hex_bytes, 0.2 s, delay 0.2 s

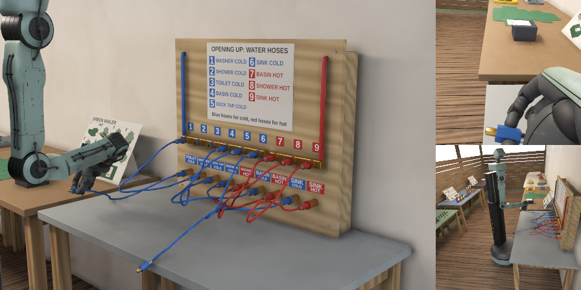R -522 575 1936, -44 87 -23, -41 3 91, 5, tips 20 37 129, 27 68 129, 8 54 76, -13 52 67. Base. Camera 683, 0 20 98, 100 1 0

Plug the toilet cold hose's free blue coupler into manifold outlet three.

6F078761969E834B0BFFF800800800800800800800800800800800800800800800
